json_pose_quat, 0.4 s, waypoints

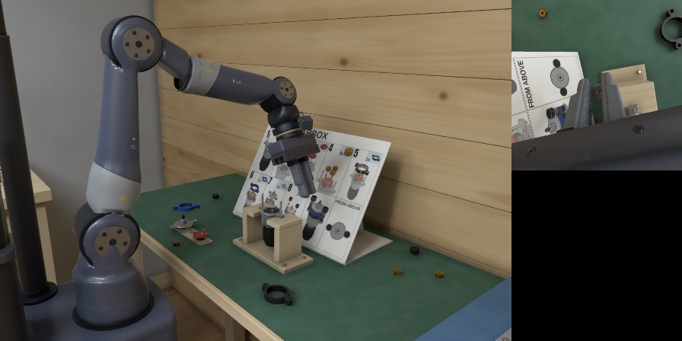R 465 -148 173, 4 -43 -90, -100 -9 -1, 13. Base. Camera -193 -830 492, 58 77 -28, 80 -60 -1
{"arm": {"position": [0.465, -0.148, 0.173], "rotation": [0.146, 0.719, -0.659, 0.164], "gripper": 0.013}, "base": [0.000, 0.000, 0.000]}

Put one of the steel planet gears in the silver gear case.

{"arm": {"position": [0.428, -0.081, 0.184], "rotation": [0.146, 0.723, -0.655, 0.161], "gripper": 0.000}}
